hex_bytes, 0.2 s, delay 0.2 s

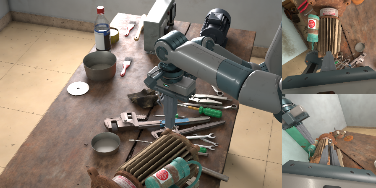R 51 937 1142, -54 26 -80, -59 57 58, 9. L 65 909 1009, 0 100 0, -83 0 56, 0. Camera 1284, -1 62 78, 100 2 0

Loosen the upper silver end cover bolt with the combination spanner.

7F275980377280A63AFFF800800800800800800FF1
